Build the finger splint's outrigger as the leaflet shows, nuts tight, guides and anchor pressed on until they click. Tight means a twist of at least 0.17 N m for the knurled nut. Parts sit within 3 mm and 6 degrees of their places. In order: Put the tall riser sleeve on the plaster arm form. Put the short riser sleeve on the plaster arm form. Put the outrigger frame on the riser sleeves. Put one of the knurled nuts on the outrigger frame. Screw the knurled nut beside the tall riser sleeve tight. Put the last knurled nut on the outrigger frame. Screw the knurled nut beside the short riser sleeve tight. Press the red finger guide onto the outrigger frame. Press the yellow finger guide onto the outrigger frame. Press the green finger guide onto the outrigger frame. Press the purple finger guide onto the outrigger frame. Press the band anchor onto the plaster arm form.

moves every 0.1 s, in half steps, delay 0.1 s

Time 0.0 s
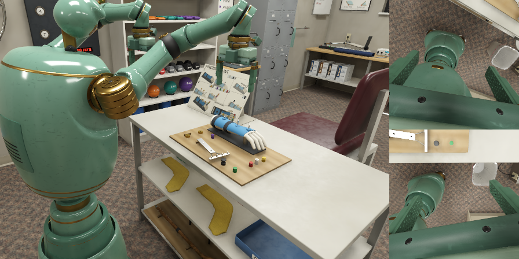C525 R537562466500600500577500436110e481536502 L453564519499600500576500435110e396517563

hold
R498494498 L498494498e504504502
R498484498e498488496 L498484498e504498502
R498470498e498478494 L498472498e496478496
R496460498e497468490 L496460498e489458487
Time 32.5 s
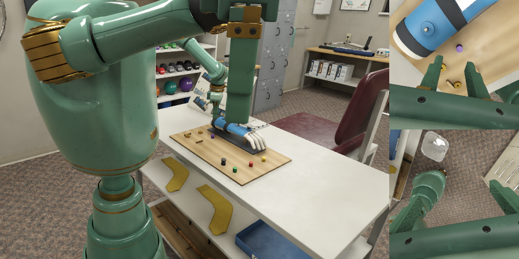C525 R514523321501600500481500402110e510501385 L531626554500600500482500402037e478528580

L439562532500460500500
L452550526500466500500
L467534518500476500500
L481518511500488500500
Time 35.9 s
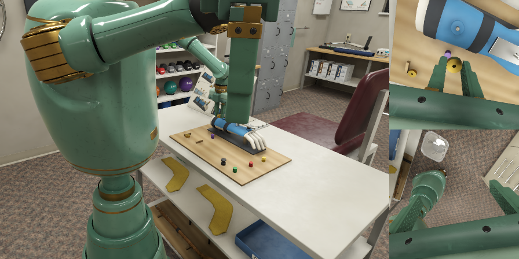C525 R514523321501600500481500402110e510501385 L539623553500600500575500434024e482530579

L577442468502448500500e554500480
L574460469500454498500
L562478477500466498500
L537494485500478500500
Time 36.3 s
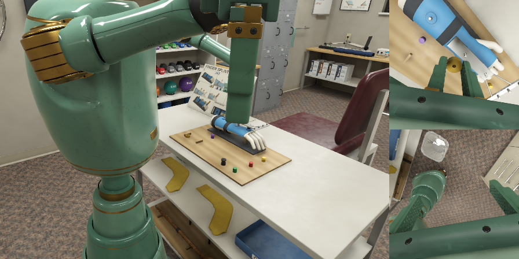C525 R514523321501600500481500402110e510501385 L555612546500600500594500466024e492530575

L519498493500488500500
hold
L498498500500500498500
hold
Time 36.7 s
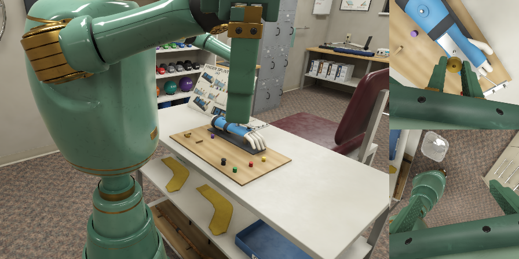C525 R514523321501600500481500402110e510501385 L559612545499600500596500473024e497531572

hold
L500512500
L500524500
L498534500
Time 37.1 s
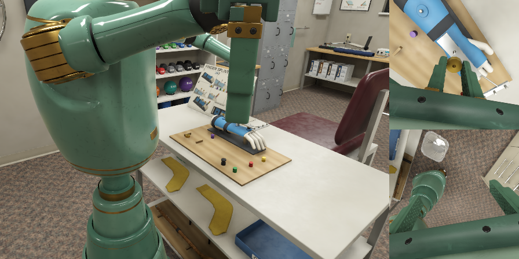C525 R514523321501600500481500402110e510501385 L559613545500600500596500473024e497531572

L498536498
L500528498
L500516500
L500512500
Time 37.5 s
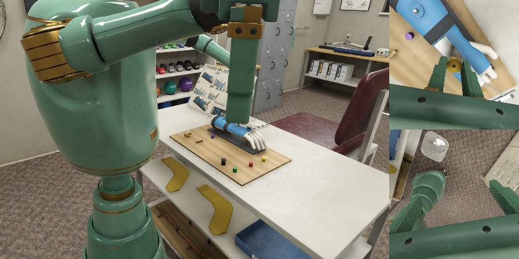C525 R514523321501600500481500402110e510501385 L559620545500600500596500473024e499534571

L498512500
L498512500
L500510500
L500506500
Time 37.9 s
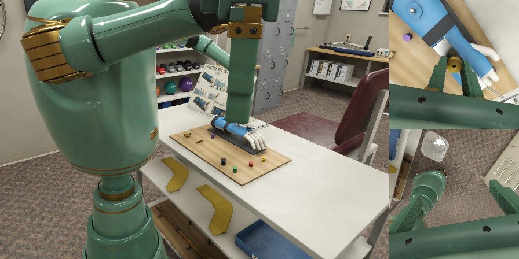C525 R514523321501600500481500402110e510501385 L559623545500600500596500473024e499535570

hold
hold
L498500500500546500500
L498500500500594500500
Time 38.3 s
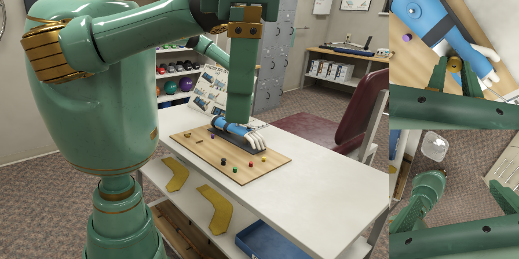C525 R514523321501600500481500402110e510501385 L559624545500600500595500469024e500535570

L498500500500610500500
L498500500500612502500
L498500500502612502500
L500500500502612500500
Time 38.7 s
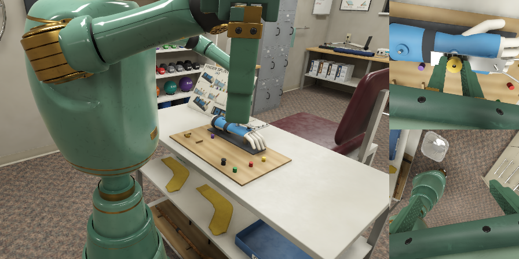C525 R514523321501600500481500402110e510501385 L559624545500600500541500409024e499536570

L500500500500612500500
L500500500500612502500e502500498
L500500500502612502500
L500500500502612500500
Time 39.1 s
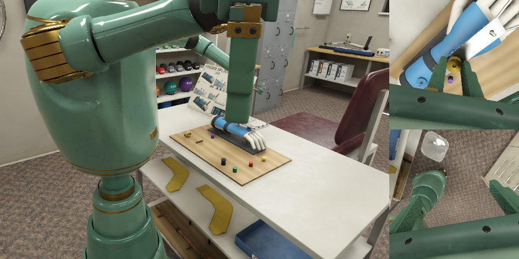C525 R514523321501600500481500402110e510501385 L559624545500600500460500409024e499536570

L500500500500612500500
L500500500500612500500
L500500500500612500500
L500500500500612500500e502498500
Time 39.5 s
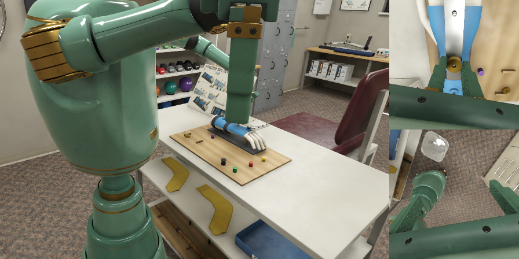C525 R514523321501600500481500402110e510501385 L559624545500600500402500479024e498537570

L500500500502610500500
L500500500502610502500
L500500500500612502500
L500498500500612500500
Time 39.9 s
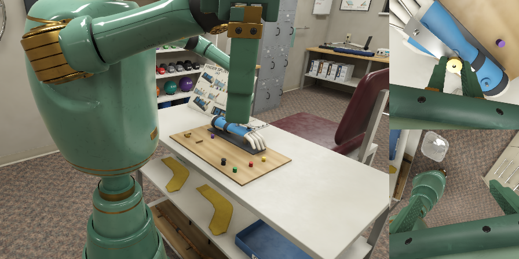C525 R514523321501600500481500402110e510501385 L559624545500600500413500550024e498537570

L500498500500612500500
L500498498500612500500
L500498498502612500500
L498498500502604500500e504498498
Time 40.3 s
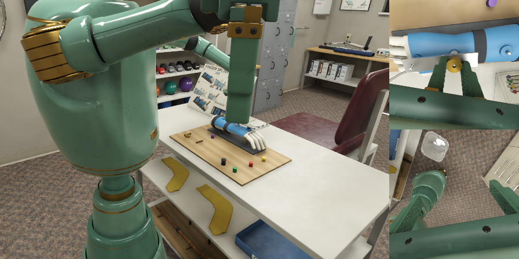C525 R514523321501600500481500402110e510501385 L559624545500600500490500600024e498538570

L498498500500564500500
L498498500500522500500
hold
hold
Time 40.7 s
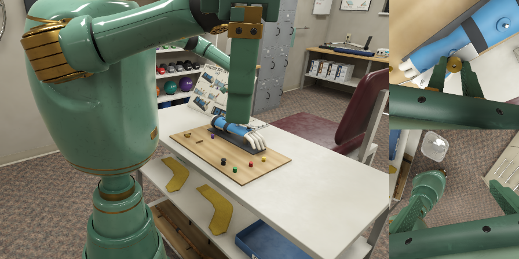C525 R514523321501600500481500402110e510501385 L559624545500600500519500598024e498538570

L498498500500500502510
L498498500500492502500
L498498500500450500500
L498500500500404498500
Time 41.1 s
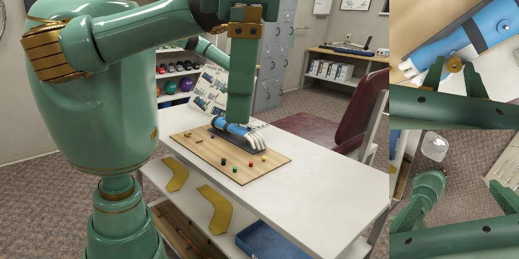C525 R514523321501600500481500402110e510501385 L559624545500600500512501599034e498538570

L500500500500384498500
L500500500500382500500
L500500500500382500500
L498498500500382500500
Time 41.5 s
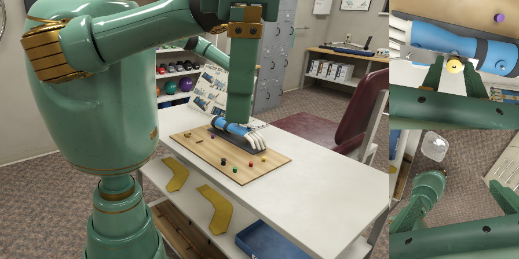C525 R514523321501600500481500402110e510501385 L559624545500600500433500574034e498538570

L498498500500382498500e504492500
L500500500500382498500
L500500500500382500500
L500498500500380500500
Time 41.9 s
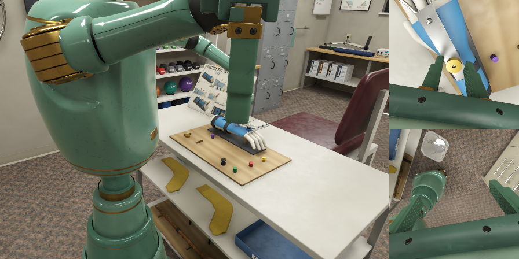C525 R514523321501600500481500402110e510501385 L559624545500600500400500495034e498537570

L500498500500380498500
L498500500500382498500
L498500500498382500500
L498500500498382500500
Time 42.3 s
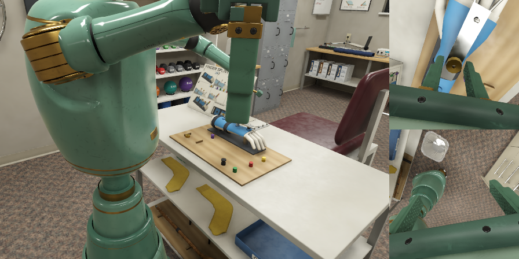C525 R514523321501600500481500402110e510501385 L559624545500600500442501419034e499537570

L500498500500382498500e504492498
L500498500500382498500
L500498498498382498500
L498500500498382500500
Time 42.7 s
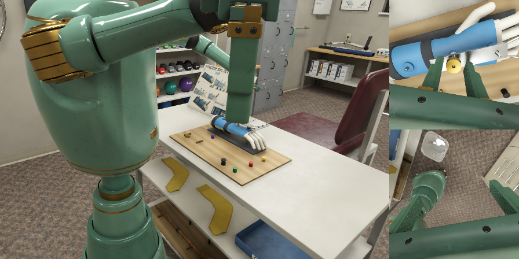C525 R514523321501600500481500402110e510501385 L559624545501600500527500404034e499536570

L498500500500382500500
L498500500500382500500
L498498500500380498500
L500498500500388498480e502492500
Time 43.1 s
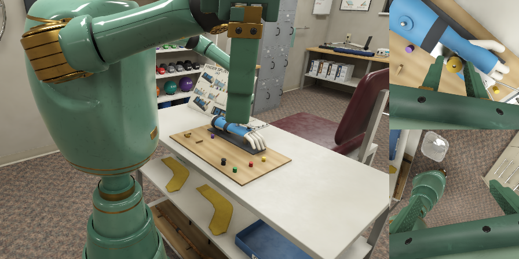C525 R514523321501600500481500402110e510501385 L559624545500600500592500460034e499536570

L500500500500432500500
L500498500500486500500
L498498500500548500500
L498498500500596500500
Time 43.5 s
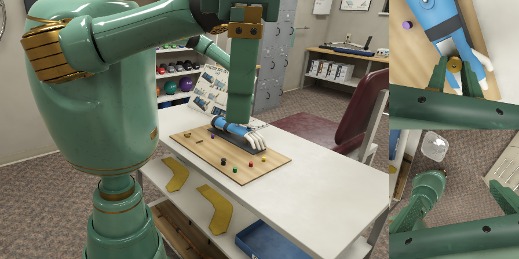C525 R514523321501600500481500402110e510501385 L559624545500600500600500494024e500535570

L498498500500616500500
L500498500500618502500
L500498500500618502500
L500498500500618500500
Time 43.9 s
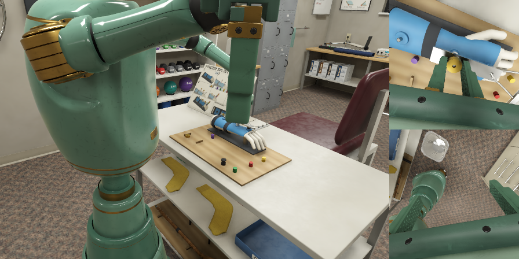C525 R514523321501600500481500402110e510501385 L559624545500600500552500414024e499536570

L500498500502618500500
L500498500502618500500e502496500
L500498500500620502500
L500498498502620502500
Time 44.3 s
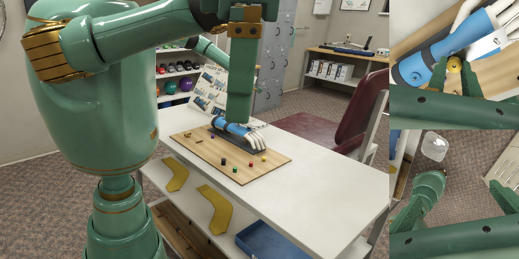C525 R514523321501600500481500402110e510501385 L559624545500600500477500403024e499536570

L500498498502618500500
L500498498500618500500
L500498498500618500500
L500498498500620500500
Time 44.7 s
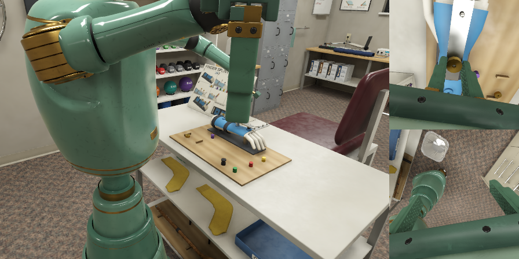C525 R514523321501600500481500402110e510501385 L559624545500600500410500457024e499537570

L498498498500620502500
L498498498500618502500e504496498
L498498498500618502500
L498500498500618500500
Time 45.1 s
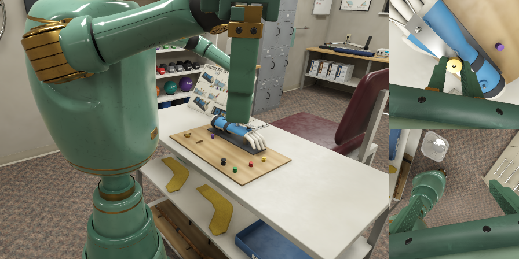C525 R514523321501600500481500402110e510501385 L559624545500600500410500544024e498537570

L498500498500618500500
L498498498500618502500
L498498498500620502500
L498500498500612502500
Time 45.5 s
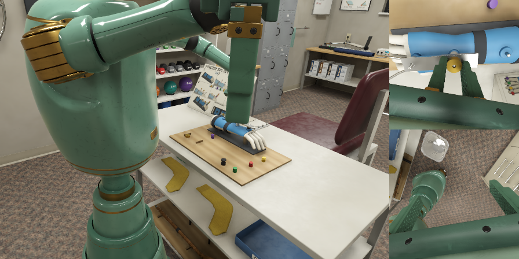C525 R514523321501600500481500402110e510501385 L559624545500600500477500597024e498538570

L498498500500570500500
hold
hold
hold
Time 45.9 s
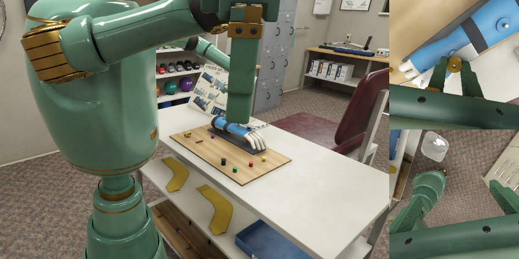C525 R514523321501600500481500402110e510501385 L559624545500600500519500598024e498538570

L498498500500498500511
L498498498500490500500
L498498500500448500500
L498500500500406500500
L498500500500386498500
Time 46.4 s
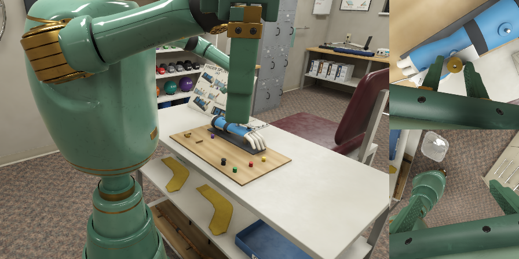C525 R514523321501600500481500402110e510501385 L559624545500600500503500600035e498538570

L500500500500382498500e502492500
L500498500500380500500
L500498500500380500500
L498500500500382500500
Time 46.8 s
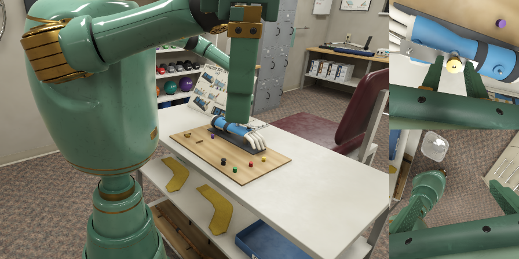C525 R514523321501600500481500402110e510501385 L559624545500600500425500566035e498537570

L500500500500382498500
L500498500500382498500
L498498500500382500500
L498498500500382500500e506490498
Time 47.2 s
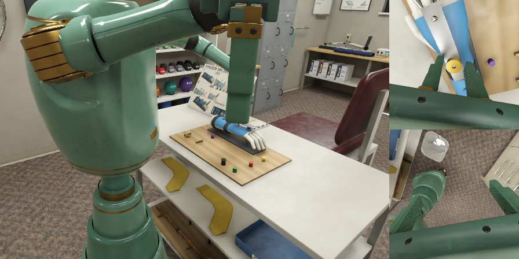C525 R514523321501600500481500402110e510501385 L559624545500600500401500483035e498537570

L500500500500382498500
L500500500498382498500
L498500500498380500500
L500498500500380500500
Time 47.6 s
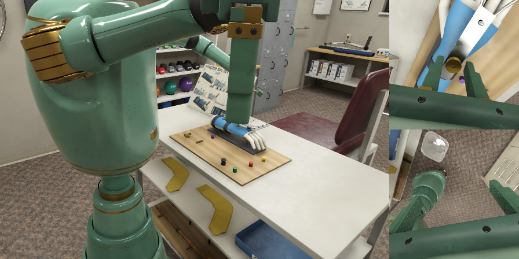C525 R514523321501600500481500402110e510501385 L559624545500600500451500413035e499536570

L500498500500382500500
L500500500500382498500
L498500500500382498500
L498498500498382498500
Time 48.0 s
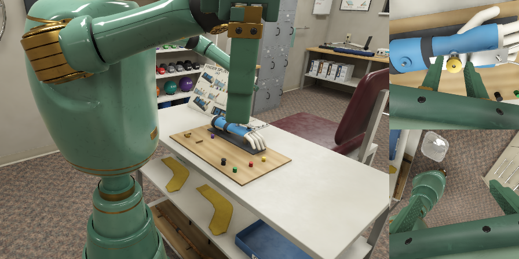C525 R514523321501600500481500402110e510501385 L559624545500600500538500407035e499536570

L498498500498382498500e506492498
L500500500500382500500
L500498500500390500480
L498500500500432500500
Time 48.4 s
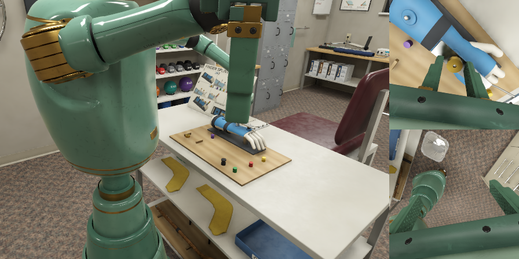C525 R514523321501600500481500402110e510501385 L559624545500600500596500471035e500535570

L498500500500484500500
L498500500500546500500
L498500500500596500500
L498500500500616500500
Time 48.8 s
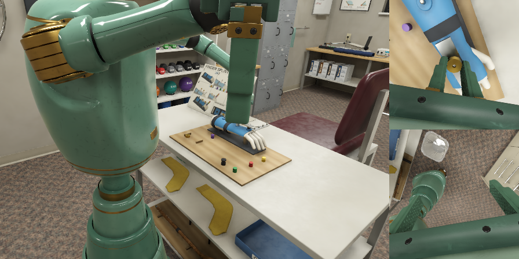C525 R514523321501600500481500402110e510501385 L559624545500600500599500486023e500535570

L498500500500618502500
L498500500500618502500
L498500500500620502500
L498500500502620502500
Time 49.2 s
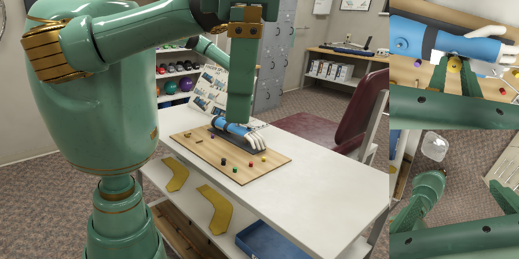C525 R514523321501600500481500402110e510501385 L559624545500600500552500415023e499536570

L500500500502618502500e502500498
L500500498502618500500
L500500498500618500500
L498500498500618502500
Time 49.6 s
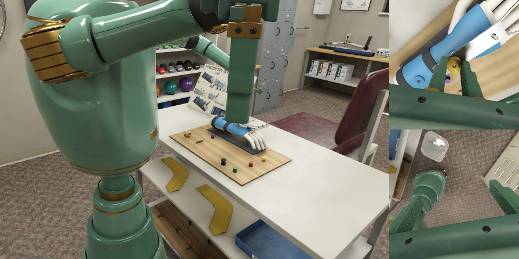C525 R514523321501600500481500402110e510501385 L559624545500600500466500406023e499536570

L498500498500620502500
L498500498500620502500
L498500498500618500500e502496500
L498500498500618502500
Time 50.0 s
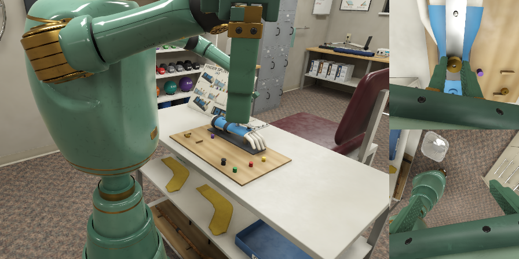C525 R514523321501600500481500402110e510501385 L559624545500600500405500468023e498537570

L498500498502618502500
L498500498500620500500
L498500498500620502500
L498500498500618502500
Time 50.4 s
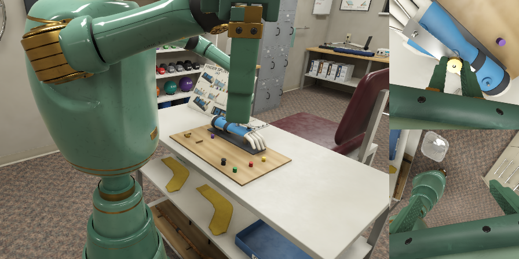C525 R514523321501600500481500402110e510501385 L559624545500600500415500553023e498537570

L498500498500618502500
L498500498500618502500
L498500498500610502500
L498500498500570500500
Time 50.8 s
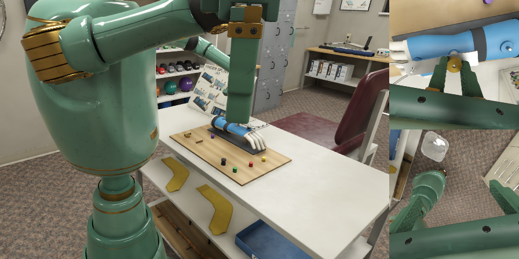C525 R514523321501600500481500402110e510501385 L559624545500600500488500599023e498538570

L498500500500526500500
hold
hold
L496500498500498500511
